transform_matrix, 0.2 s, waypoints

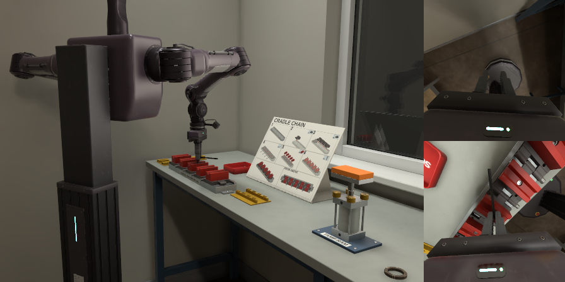R 471 -50 99, -1 -1 -100, -98 -22 1, 4. L 284 370 141, 0 0 -100, 57 -82 0, 26. Base. Camera -977 -970 471, 85 50 -17, 51 -86 0
right matrix: 0.219 -0.976 -0.006 0.471 -0.976 -0.219 -0.013 -0.050 0.012 0.008 -1.000 0.099; gripper: 0.004
left matrix: 0.822 0.570 -0.005 0.284 0.570 -0.822 0.002 0.370 -0.003 -0.005 -1.000 0.141; gripper: 0.026
base: 0.000 0.000 0.000

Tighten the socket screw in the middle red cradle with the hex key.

right matrix: 0.625 -0.781 0.004 0.471 -0.781 -0.625 -0.008 -0.050 0.008 0.002 -1.000 0.099; gripper: 0.000
left matrix: 0.822 0.570 -0.005 0.285 0.570 -0.822 0.002 0.370 -0.003 -0.005 -1.000 0.141
